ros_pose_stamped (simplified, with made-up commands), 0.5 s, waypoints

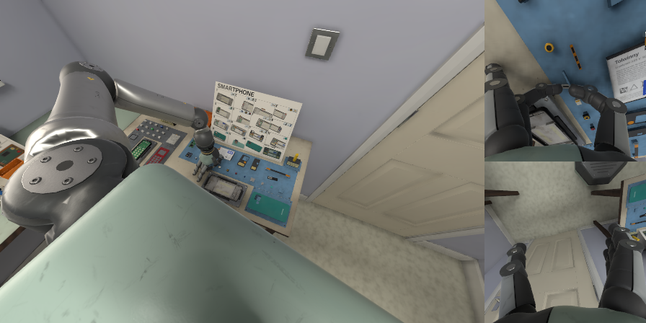R 396 -398 1214, 0 0 -100, 0 100 0, 126, tips 0 -75 145, 23 74 147, 0 74 147, -23 74 147. L 375 388 785, 0 -1 -100, 94 -33 0, 8, tips 0 14 129, 23 -96 135, 0 -12 130, -23 -98 133. Base. Head 33 58. Camera 111 38 1503, 44 29 -85, 55 -84 0
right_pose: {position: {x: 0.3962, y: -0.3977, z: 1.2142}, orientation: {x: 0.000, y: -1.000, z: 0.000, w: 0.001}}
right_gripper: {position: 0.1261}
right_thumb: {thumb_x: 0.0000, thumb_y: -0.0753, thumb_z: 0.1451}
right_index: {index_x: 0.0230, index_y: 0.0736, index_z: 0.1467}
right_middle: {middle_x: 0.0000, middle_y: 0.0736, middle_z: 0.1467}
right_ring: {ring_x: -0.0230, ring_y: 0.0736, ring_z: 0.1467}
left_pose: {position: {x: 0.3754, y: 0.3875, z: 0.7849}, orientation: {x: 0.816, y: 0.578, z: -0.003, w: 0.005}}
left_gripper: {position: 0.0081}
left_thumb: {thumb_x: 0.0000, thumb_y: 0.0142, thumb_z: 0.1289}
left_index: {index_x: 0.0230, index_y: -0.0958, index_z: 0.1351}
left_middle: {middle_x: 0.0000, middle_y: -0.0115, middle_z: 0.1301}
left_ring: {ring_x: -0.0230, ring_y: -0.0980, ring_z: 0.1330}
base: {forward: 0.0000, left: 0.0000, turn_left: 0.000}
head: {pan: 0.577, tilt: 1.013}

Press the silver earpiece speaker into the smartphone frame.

right_pose: {position: {x: 0.3962, y: -0.3978, z: 1.2143}, orientation: {x: 0.000, y: -1.000, z: 0.000, w: 0.001}}
left_pose: {position: {x: 0.3754, y: 0.3875, z: 0.7870}, orientation: {x: 0.816, y: 0.578, z: -0.003, w: 0.005}}
left_gripper: {position: 0.0000}
left_thumb: {thumb_x: 0.0000, thumb_y: 0.0100, thumb_z: 0.1273}
left_index: {index_x: 0.0230, index_y: -0.0914, index_z: 0.1381}
left_middle: {middle_x: 0.0000, middle_y: -0.0056, middle_z: 0.1286}
left_ring: {ring_x: -0.0230, ring_y: -0.0903, ring_z: 0.1388}
base: {forward: -0.0002, left: 0.0001, turn_left: 0.000}
